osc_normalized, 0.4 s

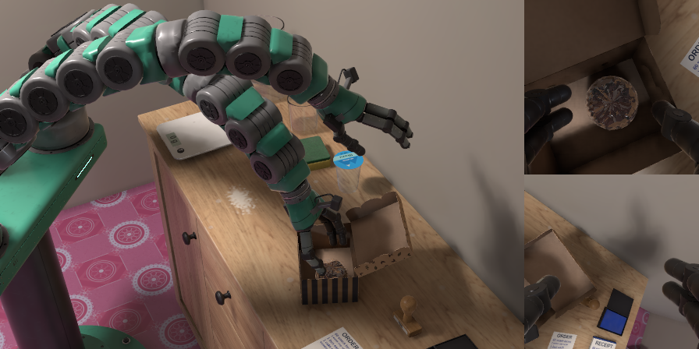R 903 -37 340, 62 21 -75, 78 -27 57, 93, tips 0 -56 146, 12 54 147, -12 54 147. L 815 -81 84, 42 -7 -90, -15 -99 0, 71, tips 0 45 145, 12 -43 147, -12 -43 146. Camera 1078 -1230 1234, -25 74 -62, 96 28 -6

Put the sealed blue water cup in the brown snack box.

[-0.135, 0.272, -0.217, 0.071, 0.164, 0.012, -0.48, 0.000, 0.000, 0.000, 0.000, 0.000, 0.000, 0.000, 0.000, 0.000, -0.250, 0.223, 0.162, 0.000, 0.000, 0.000, -0.42, 0.000, 0.030, 0.000, 0.000, -0.034, 0.000, 0.000, -0.036, 0.000]
